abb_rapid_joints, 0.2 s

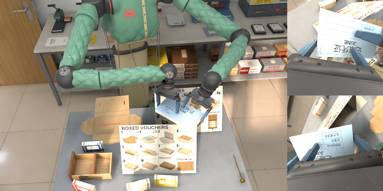R joints 77 30 -88 110 -121 93 136, 746 -20 333, 28 -11 -95, -81 -56 -18, 110. L joints 64 38 -67 97 -98 77 -7, 824 93 336, 4 -41 -91, -87 -47 17, 110. Torso joints 912. Base. Camera 1594 -378 1372, -67 18 -72, 31 95 -5
T_ROB_R: MoveAbsJ [76.5,30.2,-87.7,109.6,-120.6,92.5,135.8], vmax, fine, tool0;
T_ROB_R: g_MoveTo 110.0;
T_ROB_L: MoveAbsJ [63.6,38.3,-66.8,97.0,-97.7,77.3,-7.4], vmax, fine, tool0;
T_ROB_L: g_MoveTo 110.0;
Set_torso [912.1];
Set_base [0.0,0.0,0.0];

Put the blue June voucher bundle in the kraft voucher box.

T_ROB_R: MoveAbsJ [76.5,30.2,-87.5,109.6,-121.0,92.0,136.1], vmax, fine, tool0;
T_ROB_L: MoveAbsJ [63.5,38.0,-66.7,97.0,-96.9,77.4,-8.0], vmax, fine, tool0;
Set_base [-0.8,-6.1,0.1];
